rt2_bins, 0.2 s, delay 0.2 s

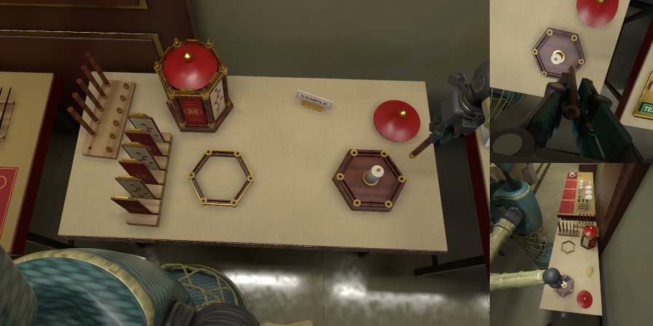R 623 -628 402, 1 1 -100, 6 -100 -1, 13. Base. Camera 156 -255 1252, 33 8 -94, 19 -98 -1

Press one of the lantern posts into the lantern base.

0 129 119 85 128 128 128 255 128 128 128
